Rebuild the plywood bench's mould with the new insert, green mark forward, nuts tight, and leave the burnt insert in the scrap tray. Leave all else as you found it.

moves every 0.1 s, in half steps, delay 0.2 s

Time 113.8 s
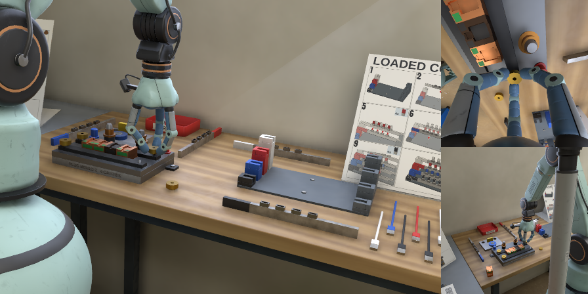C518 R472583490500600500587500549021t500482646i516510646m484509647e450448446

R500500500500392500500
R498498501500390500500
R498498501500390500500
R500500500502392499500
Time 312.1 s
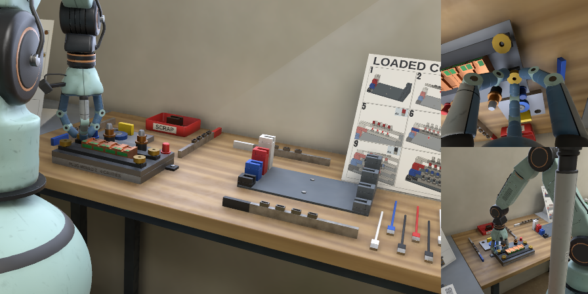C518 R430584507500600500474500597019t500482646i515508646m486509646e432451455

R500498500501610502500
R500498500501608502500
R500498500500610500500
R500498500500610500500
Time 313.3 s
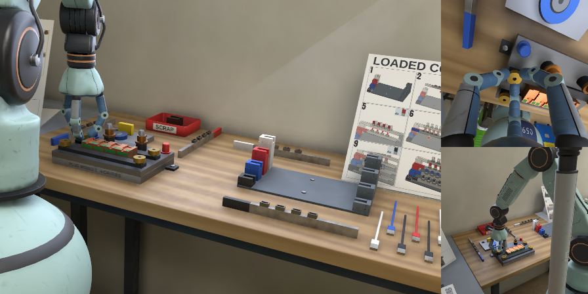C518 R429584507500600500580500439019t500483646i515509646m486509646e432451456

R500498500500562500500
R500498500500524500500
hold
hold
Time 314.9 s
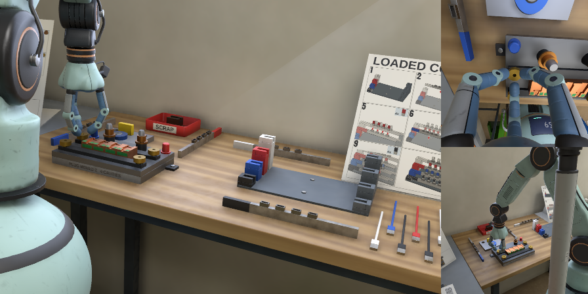C518 R429581507500600500573500432022t500481645i516510645m484509646e432450454

R502500499500382500500t500498501i502501501
R502500499499382498500
R500500500499384498500
R498502501500382500500
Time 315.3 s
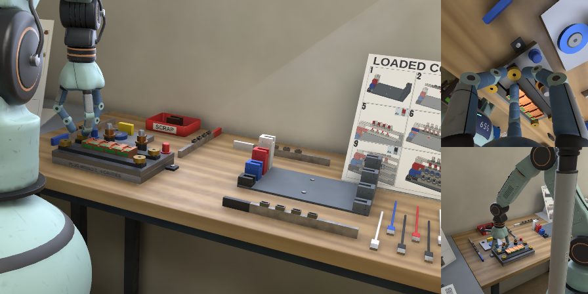C518 R430581507500600500599500513029t500478646i519511646m481511646e432450453

R500502500500382500500
R500500500500384500500
R500498500500382500500
R500500500502384499500
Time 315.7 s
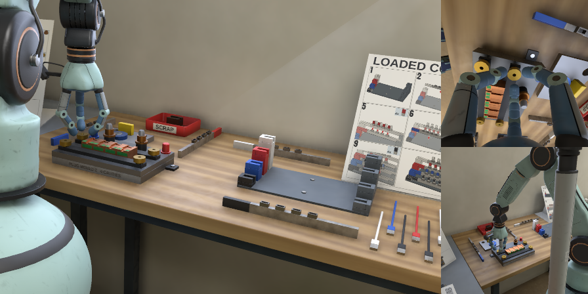C518 R430582507500600500552500586029t500478646i519511646m481511646e432450454

R500500500502382499500
R500500500499382498500
R500500500499382498500
R500500500500382500500
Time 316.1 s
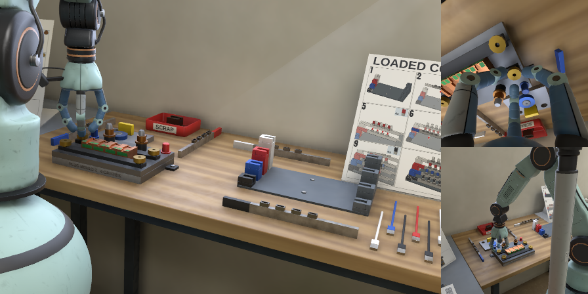C518 R430581507500600501467499595029t500478646i519511646m481511646e432450453

R500500500500384500500
R500500500501382497500
R500500500501382497500
R500500500500384500500
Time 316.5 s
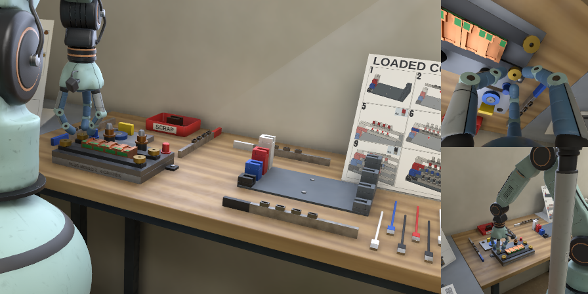C518 R430581507500600500406500534029t500478646i519511646m480511646e432450454

R500500500500382500500
R500502500500380500500
R500506500502382499500
R500512500502382499500
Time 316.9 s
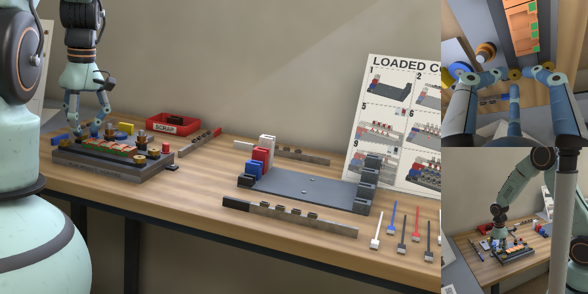C518 R430581507500600500414500449029t500478646i519511646m480511646e432450454

R500514500501388497500
R500508500499432498500
R500502500500476500500
hold
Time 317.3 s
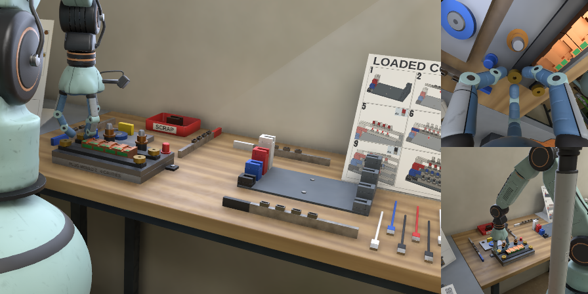C518 R430584507501600500478500402029t500478646i519511646m481511646e432451455

hold
Ri502500500
Ri502500501
R500502500
hold
Ri502501501
Ri503501501
hold
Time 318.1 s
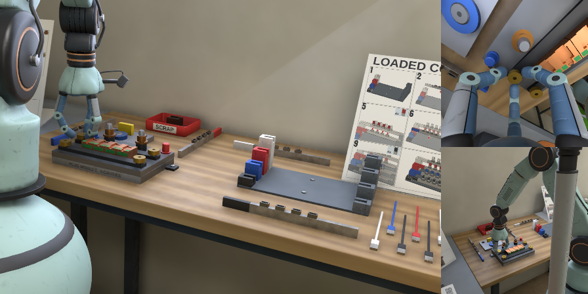C518 R429584507500600500482500402029t500477646i519511646m481511646e432451455

hold
R500504500500502500500t500505500i497498500m503498500
R500504500500504500500i496498500
R500504500500508500500t500505500i496498500m504498500
R502502499500518500500t500501500i500501500m504498500
R500500500501544502500t500503499i497499499m503499499
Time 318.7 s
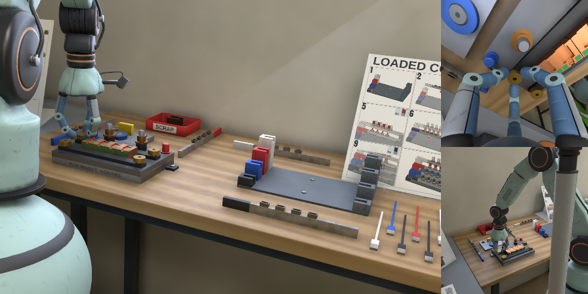C518 R429584507501600500480500402023t500481647i517509647m483510646e432451455

R500500500501574502500t500509496i489494495m510494495
R500500500500598500500t500515493i482490490m516490490
R500500500498610501500t500516492i481489488m517489489
R500500500499616503500i481489488m518488489
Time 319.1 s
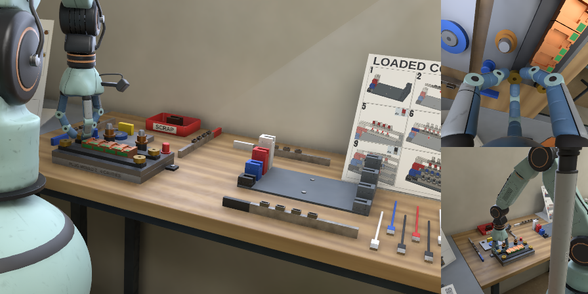C518 R430584507500600501442501418020t500482647i516509646m485510646e432451455

R500500500501618502500
R500498500500620500500i481490489
R500498500500620500500
R500500500500616500500
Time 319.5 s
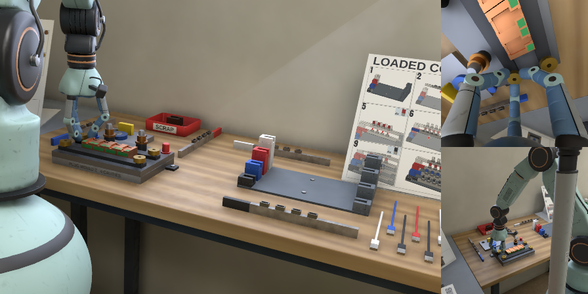C518 R430585507500600500400500492019t500483646i515508646m485509646e432451456

R500498500499616503500
R500498500499618503500
R500498500500620500500
R500498500500618500500
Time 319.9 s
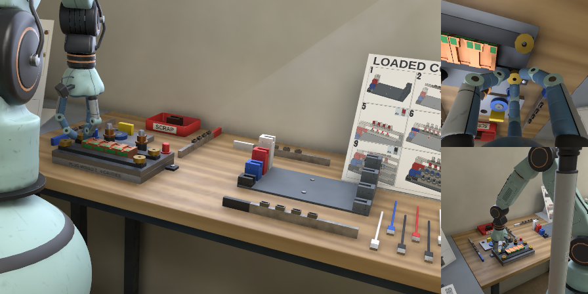C518 R430585507500600500430500572019t500483646i515508646m485509646e432451456

R500498500501618502500
R500498500501618502500
R500498500500618500500
R500498500500618500500
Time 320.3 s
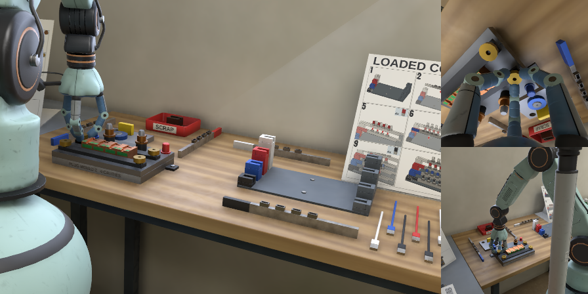C518 R429585507500600500512500599019t500483646i515508646m485509646e432451456

R500498500501618502500
R500498500501618502500
R500498500501610502500m517487489
R500498500500568500500
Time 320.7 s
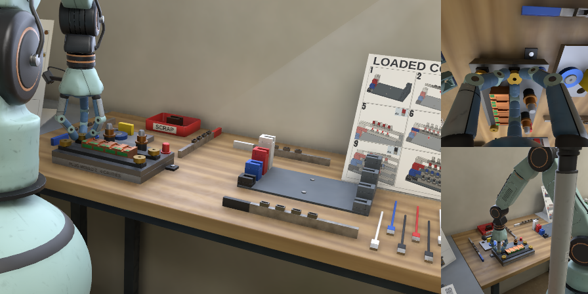C518 R429585507500600500585500553019t500483646i515508646m485509646e432451456

hold
R500498500500504500500t500516492i479493489m514485490
hold
R500496500t500512494i484494492m512489492
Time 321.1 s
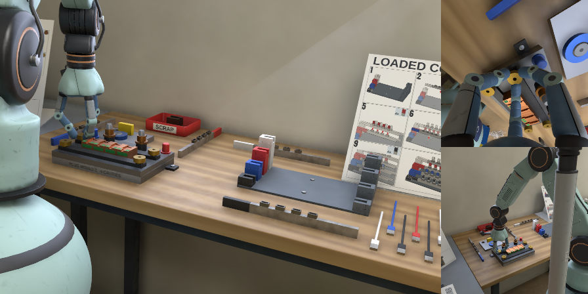C518 R429585507500600500599500515019t500483646i516506646m486511646e432451456

R500482500500496500500t500504498i494498498m504496498
R502462503500486500500t500499500i501500500m499500500
R512446521500464500500t500497500i503502500m497502500
R525446543500444500500t500488501i511507501m490506501
R537466567500436500500i508507501m491504501
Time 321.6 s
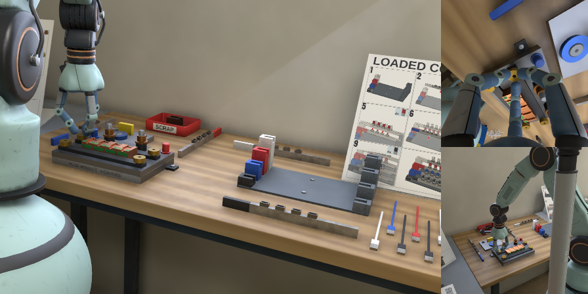C518 R430581508500600500598500519014t500485645i514505645m488509645e432450453

R548488586500436500500m493502501
R552500593499438498500m496500501
R551502591499440498500t500499500i501502500
R548506586500440500500
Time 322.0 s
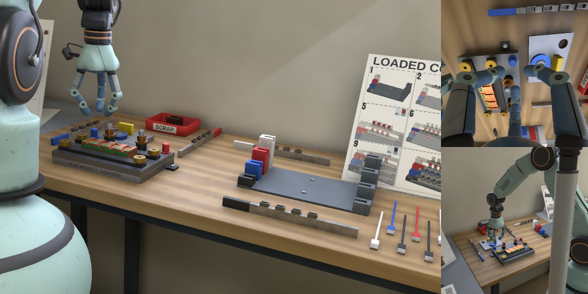C518 R437573521500600500580500560037t500473646i523512646m478514646e435452456

R541514576502442499500
R526526548502460499500
R511534519502478499500
R499522503
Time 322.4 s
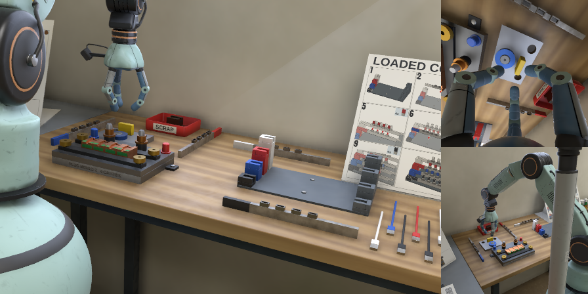C518 R447574540500600499546501589039t500472646i524514646m476514647e439463468

R499506498
hold
hold
R499508503493500505500
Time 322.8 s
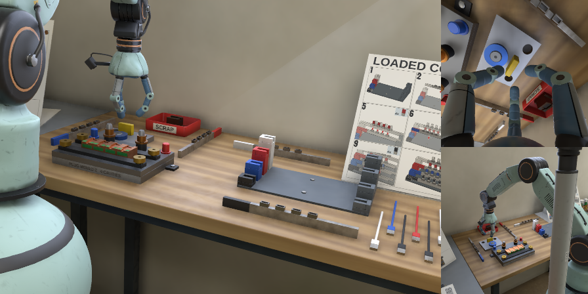C518 R448579542500600500537500593039t500472646i524514646m476514647e440467471

R498516504487498506500
R499528506483498507500
R501536504485500506500
R501538502491500504500
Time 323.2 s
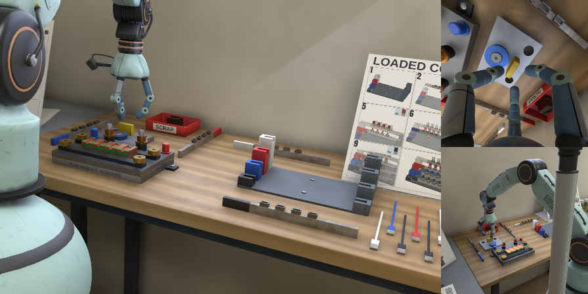C518 R448581542498600495537506593039t500472646i524514646m476514647e441470473

R500532500
R500516500
hold
R500500500
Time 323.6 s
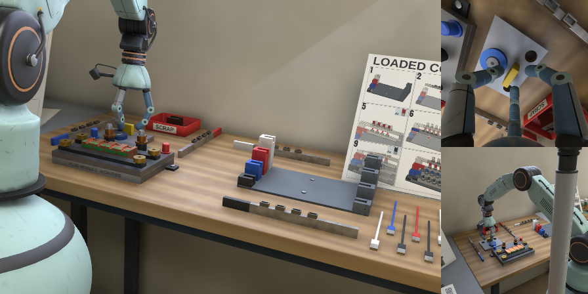C518 R448588543495599487536514592039t500472646i524514646m476514647e442478478

hold
Rt500504500i496498500m504497500
hold
Rt500504500i496498500m504497500
Rt500504500i496498500m505498500
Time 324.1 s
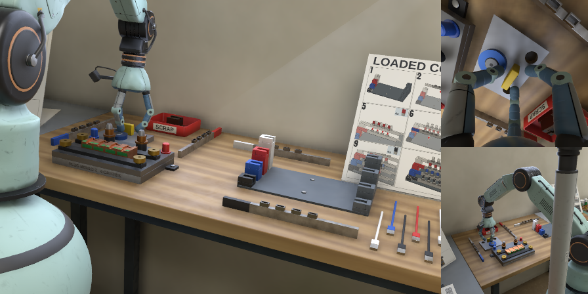C518 R448589543495599487536514592038t500473646i523514646m477513647e442478479

Rt500504500i496498500m505498500
Rt500504500i496497500m505498500
Rt500504500i496497500m505497500
Rt500504500i496497500m505497500
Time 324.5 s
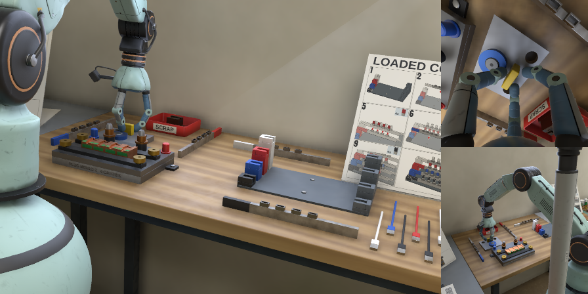C518 R448589542495599487536514592026t500478646i518511647m483510647e442478478

Rt500505500i496498500m505497500
Rt500499500i496498500m505497500
Rt500499500i495498500m501499500
Ri495497500
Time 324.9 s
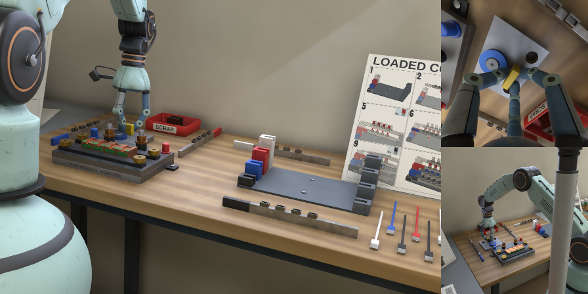C518 R448588542495599487536514592017t500481647i514508647m488507647e442478478

Ri495497500m499500499
Ri495496499
Ri495496499
Rt500509496i490493493m510494494
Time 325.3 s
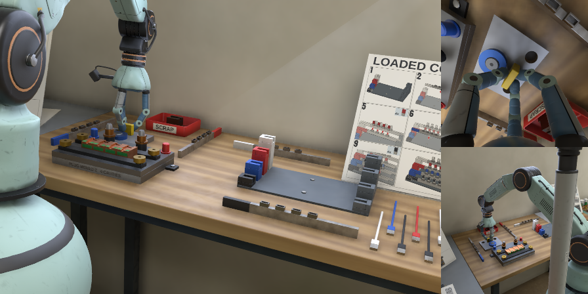C518 R448588543495599487536514592013t500480647i509506647m489507647e442478478

Rt500525487i472483476m528483479
Rt500536475i462476456m538477460
Rt500538471i461475450m539477454
Rt500538471
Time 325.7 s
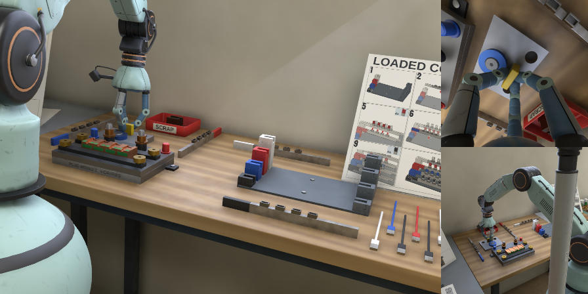C518 R448589543495599487536514592006t500482646i504505646m493505644e442478479

R500500500m537477455
R500490500
R500480500
R501470502t500537472m537476455
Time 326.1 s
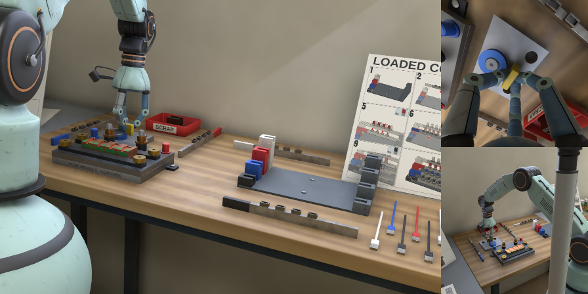C518 R448589543495599488536513592005t500483646i504505645m495505644e442478478

R500464500
R502464499
R500474500497500502500
hold
